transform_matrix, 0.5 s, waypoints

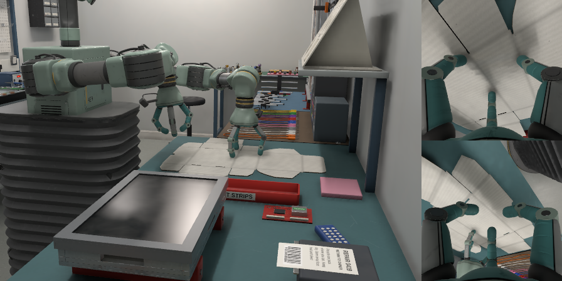R 388 -51 89, 16 -2 -99, -27 96 -6, 45, tips 0 -33 137, 25 15 133, -25 15 133. L 596 59 16, 0 0 -100, 100 1 0, 98, tips 0 57 146, 50 -28 145, -49 -28 145. Base. Camera 754 -1368 404, -18 95 -24, 98 19 1
right matrix: -0.950 -0.269 0.157 0.388 -0.274 0.961 -0.017 -0.051 -0.146 -0.059 -0.987 0.089; gripper: 0.045; thumb: 0.000 -0.033 0.137; index: 0.025 0.015 0.133; middle: -0.025 0.015 0.133
left matrix: -0.006 1.000 -0.005 0.596 1.000 0.006 -0.004 0.059 -0.004 -0.005 -1.000 0.016; gripper: 0.098; thumb: 0.000 0.057 0.146; index: 0.050 -0.028 0.145; middle: -0.049 -0.028 0.145
base: 0.000 0.000 0.000

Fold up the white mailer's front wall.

right matrix: -0.877 -0.428 0.219 0.390 -0.440 0.898 -0.009 0.024 -0.192 -0.104 -0.976 0.079; gripper: 0.036; thumb: 0.000 -0.027 0.131; index: 0.020 0.012 0.131; middle: -0.020 0.012 0.131
left matrix: -0.002 1.000 -0.015 0.594 1.000 0.002 -0.003 0.058 -0.003 -0.015 -1.000 -0.005; gripper: 0.099; thumb: 0.000 0.057 0.147; index: 0.049 -0.029 0.148; middle: -0.050 -0.029 0.147
